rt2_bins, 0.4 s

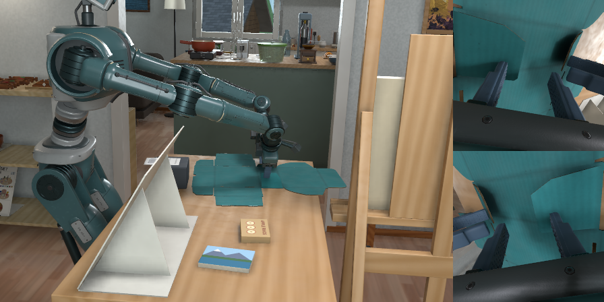R 613 -24 53, 0 58 -81, -1 -81 -58, 55. L 612 77 55, 0 -59 -81, -1 -81 59, 54. Base. Camera 414 -1687 590, 4 96 -28, 100 -3 2

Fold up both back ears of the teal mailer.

0 128 126 153 119 127 128 129 127 130 152 136 128 128 130 128 128 128
